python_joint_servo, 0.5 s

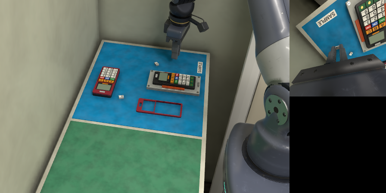R joints 56 50 80 0 50 -44, 336 -418 37, 0 -1 -100, 22 98 -1, 14. Torso joints 537. Base. Camera 318 643 772, 8 -74 -66, -99 -15 5
arm.servo_j([0.986, 0.869, 1.391, -0.002, 0.875, -0.763])
arm.gripper.move(0.014)
torso.move(0.537)
base.move(0.000, 0.000, 0.000)

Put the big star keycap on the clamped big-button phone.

arm.servo_j([0.968, 0.754, 1.568, -0.005, 0.813, 0.190])
arm.gripper.move(0.011)
